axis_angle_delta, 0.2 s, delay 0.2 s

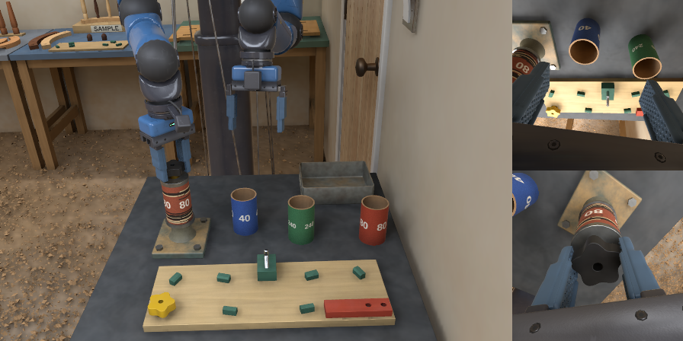R 615 -30 178, 0 0 -100, 69 -72 0, 44. L 520 136 231, 24 -4 -97, 18 98 0, 94. Base. Camera 1460 193 640, -87 -6 -48, -4 100 -4

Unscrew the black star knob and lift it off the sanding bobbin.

right position: 0.0 -0.1 0.1; rotation: 0.00 0.00 1.00 22.6; gripper: 3.2
left position: 0.0 0.0 0.0
base: 0.0 0.0 0.0
